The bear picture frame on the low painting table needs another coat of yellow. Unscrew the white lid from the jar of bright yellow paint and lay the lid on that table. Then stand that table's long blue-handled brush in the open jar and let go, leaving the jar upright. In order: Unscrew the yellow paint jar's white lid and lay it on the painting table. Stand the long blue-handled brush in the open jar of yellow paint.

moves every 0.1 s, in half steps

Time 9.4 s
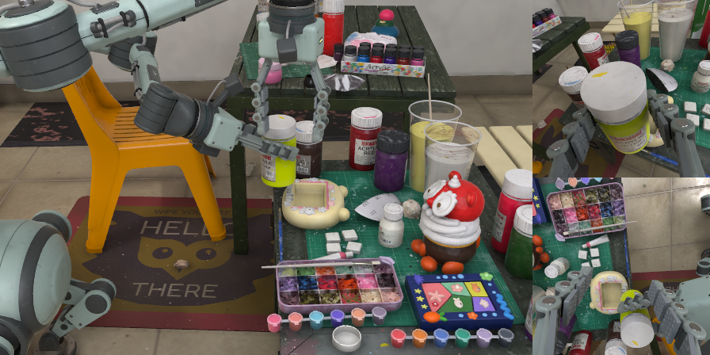C530 R507599462499600500406499533073e438551415 L501622489576548544550500414061e433594545

R478508590 L460500473e502506483
R466508582 L476500483501500502500
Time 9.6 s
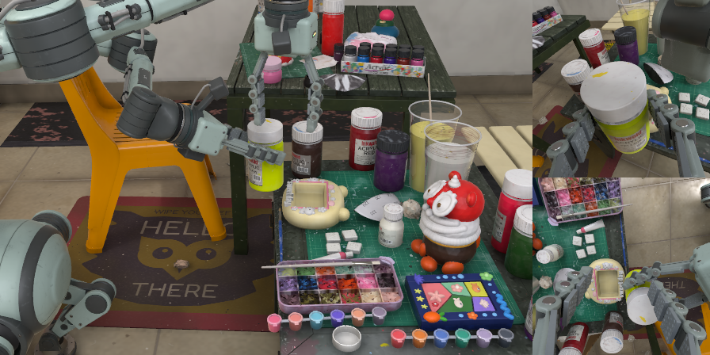C530 R505599472499600500406500533073e438551421 L497622486576548544550500414061e433595543

R459506567 L488498492
R461506553
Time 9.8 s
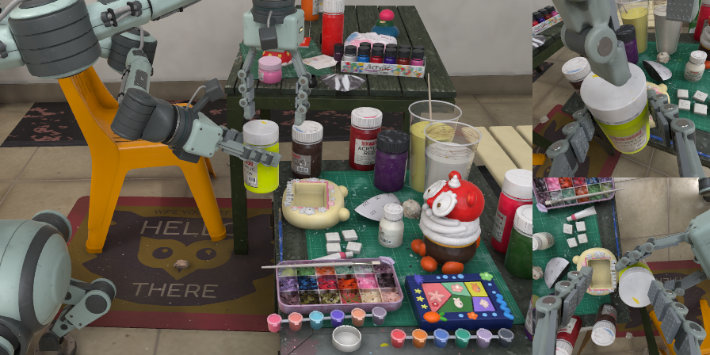C530 R500600480500600499406500533073e438552424 L495622486575549544551500414061e433595542

R471504537
R481502524 L500500500
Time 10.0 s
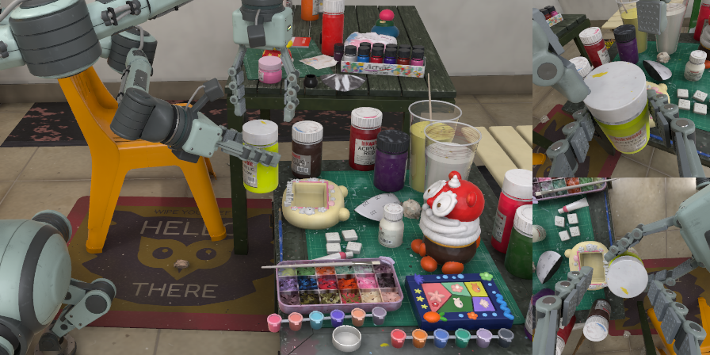C530 R497601484500600499405500533073e438552424 L495622485575549544551500414061e433595542

R490500510
R498500504
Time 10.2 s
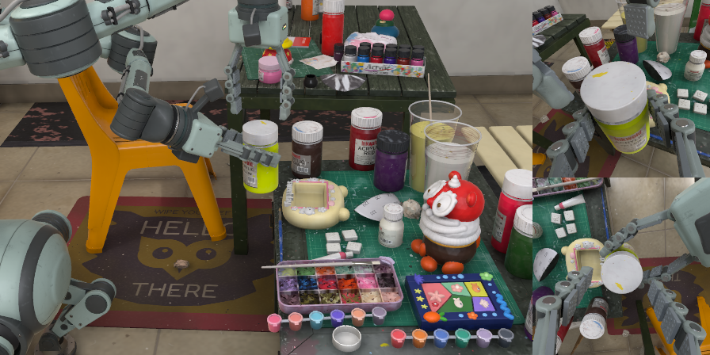C530 R496601486500600499406500533073e438552424 L495622485575549544551500414061e433595542

hold
hold
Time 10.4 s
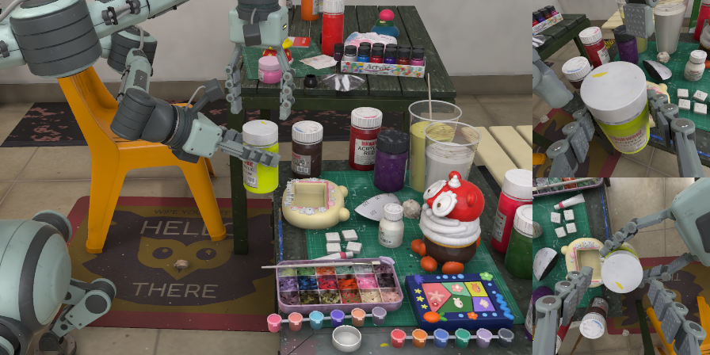C530 R496601486500600500406500533073e438552425 L495622485575549544550500414061e433595542

R499506498
R498516501500504500500
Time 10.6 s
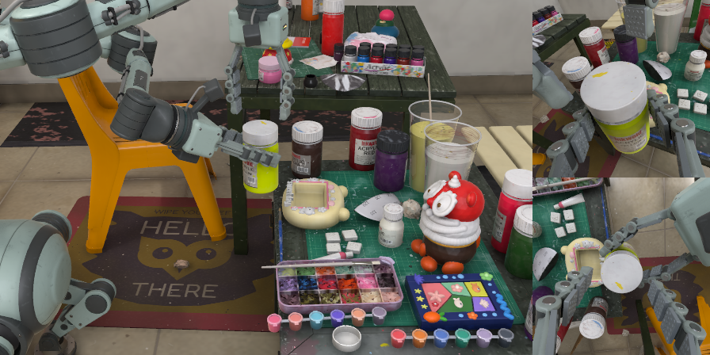C530 R496601486500600500405500533073e438552424 L495622485575549544550500414061e433595542

R498528501500506500500
R498532501500508500500
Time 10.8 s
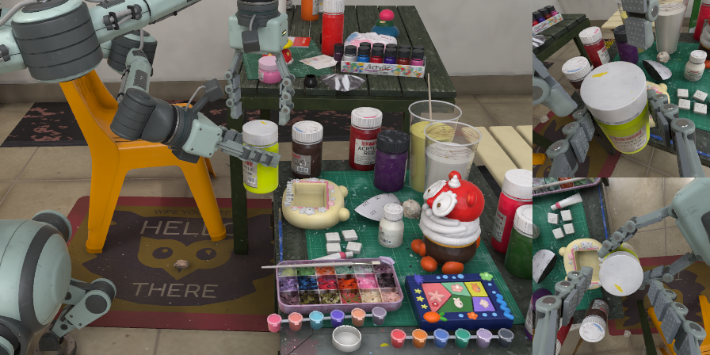C530 R496604486500600500406500535073e438553424 L495622485575549544550500414061e433595542

R500528500500508500500
R501520502
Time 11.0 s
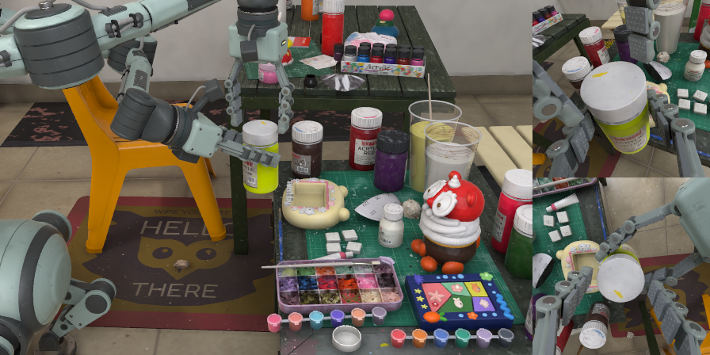C530 R495608486500600500407500538073e439555424 L495622485575549544550500414061e433595542

hold
R500502500
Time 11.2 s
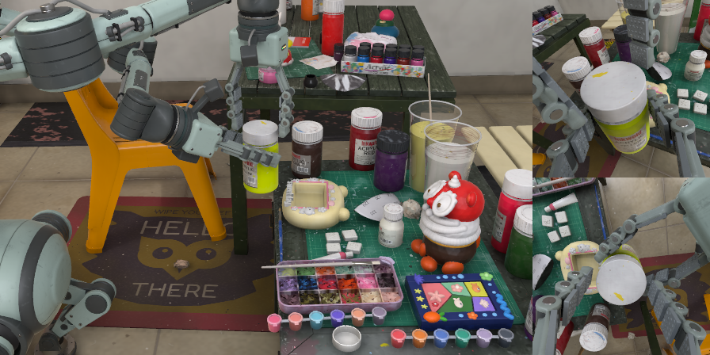C530 R496609486500600500408500538073e439556424 L495622485575549544550500414061e433595542

R499500498500502500460
R499500498500502500460
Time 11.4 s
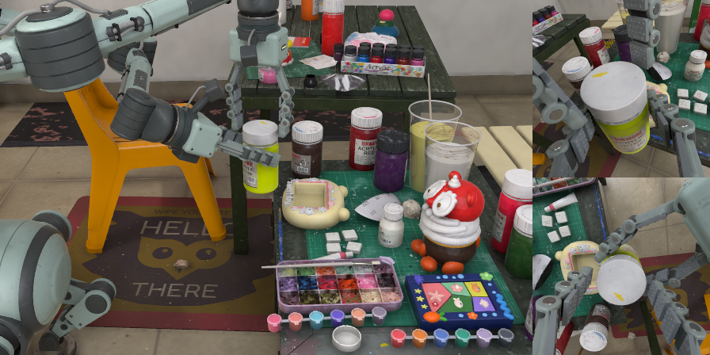C530 R496609486500600500408500539073e439556423 L495622485575549544550500414061e433595542

R500500500500500500460
hold
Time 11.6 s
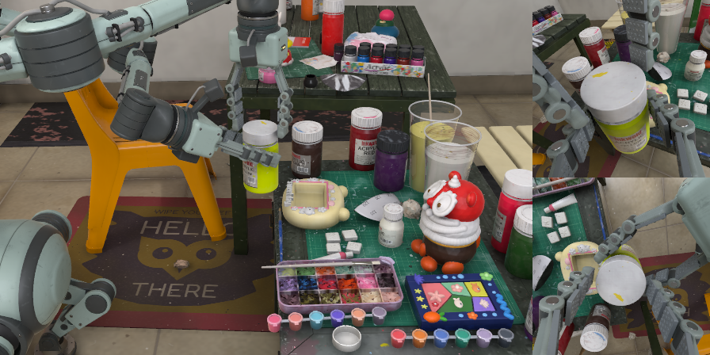C530 R496609486500600500408500539065e439556423 L495622485575549544550500414061e433595542

R500500500500500500460
R498500501500500500490
